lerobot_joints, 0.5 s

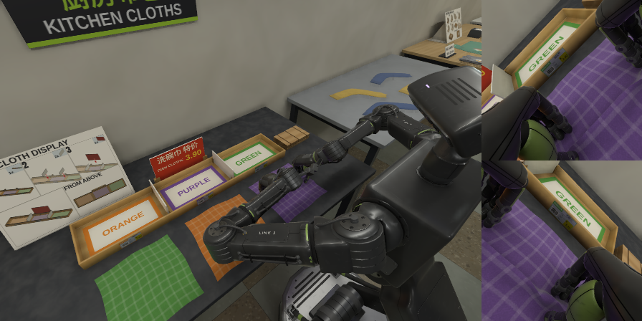R joints 78 38 -99 126 -145 76 -95, 418 -70 15, 1 1 -100, 98 21 1, 20, tips 15 12 125, 21 46 124, 4 47 125, -12 47 122, -28 49 109. L joints 64 41 -83 128 31 -83 75, 416 88 15, 2 0 -100, -98 18 -2, 22, tips 14 -11 124, 21 -49 125, 4 -47 125, -12 -47 122, -27 -49 110. Torso joints 351. Base. Camera -22 559 764, 61 -44 -66, -60 -80 -2
{"right_j1.pos": 78.2, "right_j2.pos": 37.8, "right_j3.pos": -98.7, "right_j4.pos": 125.6, "right_j5.pos": -144.5, "right_j6.pos": 76.3, "right_j7.pos": -95.3, "right_grip.pos": 21, "right_thumb_x.pos": 14.8, "right_thumb_y.pos": 11.6, "right_thumb_z.pos": 124.6, "right_index_x.pos": 20.8, "right_index_y.pos": 45.7, "right_index_z.pos": 124.1, "right_middle_x.pos": 4.2, "right_middle_y.pos": 47.5, "right_middle_z.pos": 124.8, "right_ring_x.pos": -12.4, "right_ring_y.pos": 46.5, "right_ring_z.pos": 122.1, "right_little_x.pos": -28.1, "right_little_y.pos": 49.4, "right_little_z.pos": 108.8, "left_j1.pos": 63.6, "left_j2.pos": 41.0, "left_j3.pos": -83.3, "left_j4.pos": 127.6, "left_j5.pos": 30.9, "left_j6.pos": -82.9, "left_j7.pos": 75.4, "left_grip.pos": 22, "left_thumb_x.pos": 14.4, "left_thumb_y.pos": -11.5, "left_thumb_z.pos": 124.0, "left_index_x.pos": 20.8, "left_index_y.pos": -49.0, "left_index_z.pos": 125.0, "left_middle_x.pos": 3.8, "left_middle_y.pos": -46.9, "left_middle_z.pos": 124.9, "left_ring_x.pos": -12.2, "left_ring_y.pos": -47.2, "left_ring_z.pos": 121.9, "left_little_x.pos": -27.5, "left_little_y.pos": -49.3, "left_little_z.pos": 109.6, "t1.pos": 350.9, "forward.pos": 0.0, "left.pos": 0.0, "turn_left.pos": 0.0}

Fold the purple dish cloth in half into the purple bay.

{"right_j1.pos": 78.0, "right_j2.pos": 37.6, "right_j3.pos": -98.8, "right_j4.pos": 124.8, "right_j5.pos": -145.1, "right_j6.pos": 75.8, "right_j7.pos": -95.5, "right_grip.pos": 0, "right_thumb_x.pos": 16.3, "right_thumb_y.pos": 37.0, "right_thumb_z.pos": 121.6, "right_index_x.pos": 19.8, "right_index_y.pos": 40.9, "right_index_z.pos": 122.1, "right_middle_x.pos": 4.2, "right_middle_y.pos": 43.9, "right_middle_z.pos": 124.0, "right_ring_x.pos": -12.4, "right_ring_y.pos": 46.4, "right_ring_z.pos": 122.1, "right_little_x.pos": -28.0, "right_little_y.pos": 49.1, "right_little_z.pos": 108.8, "left_j1.pos": 63.5, "left_j2.pos": 40.8, "left_j3.pos": -83.2, "left_j4.pos": 126.6, "left_j5.pos": 30.9, "left_j6.pos": -82.3, "left_j7.pos": 75.1, "left_grip.pos": 0, "left_thumb_x.pos": 15.9, "left_thumb_y.pos": -35.8, "left_thumb_z.pos": 121.7, "left_index_x.pos": 20.4, "left_index_y.pos": -41.9, "left_index_z.pos": 122.6, "left_middle_x.pos": 4.2, "left_middle_y.pos": -43.8, "left_middle_z.pos": 123.6, "left_ring_x.pos": -12.2, "left_ring_y.pos": -47.6, "left_ring_z.pos": 121.5, "left_little_x.pos": -27.4, "left_little_y.pos": -49.4, "left_little_z.pos": 109.5, "t1.pos": 350.7, "forward.pos": -0.1, "left.pos": 0.0, "turn_left.pos": 0.0}
